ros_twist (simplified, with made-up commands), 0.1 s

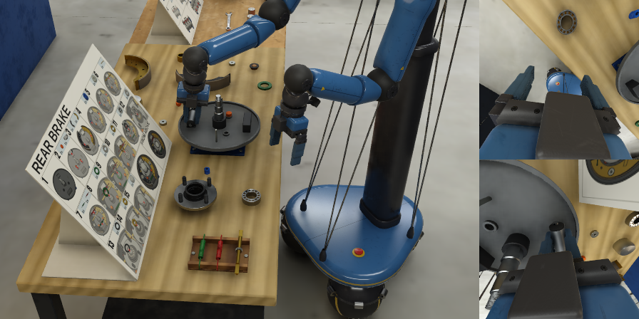R 644 -83 941, 5 -13 -99, 86 -49 11, 24. L 501 253 997, 14 1 -99, 8 -100 0, 94. Base. Camera 1182 1395 2038, -33 -70 -63, -90 44 -1

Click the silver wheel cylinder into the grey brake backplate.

right_twist: {linear: {x: 0.006, y: -0.004, z: -0.012}, angular: {x: 0.37, y: 0.09, z: 0.00}}
right_gripper: {position: 0.000}
left_twist: {linear: {x: 0.000, y: 0.000, z: 0.000}, angular: {x: 0.00, y: 0.00, z: 0.00}}
left_gripper: {position: 0.094}
cmd_vel: {linear: {x: 0.001, y: 0.000}, angular: {z: -0.01}}
